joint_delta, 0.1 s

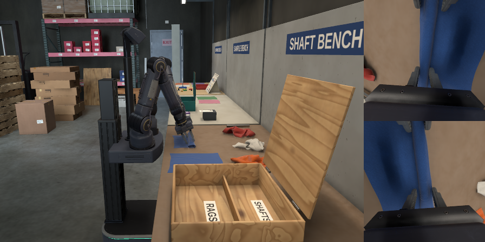R joints -54 31 -23 134 -65 19 4, 357 -65 824, 38 0 -92, 92 0 38, 39. L joints -41 28 -10 135 -76 25 11, 357 78 824, 39 1 -92, -92 -1 -39, 25. Torso joints 435. Base. Camera 295 -1817 1374, 1 97 -23, 100 -1 -1

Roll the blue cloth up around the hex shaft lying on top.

R500499500500501500499503 L499500500500501501501515 B500500500
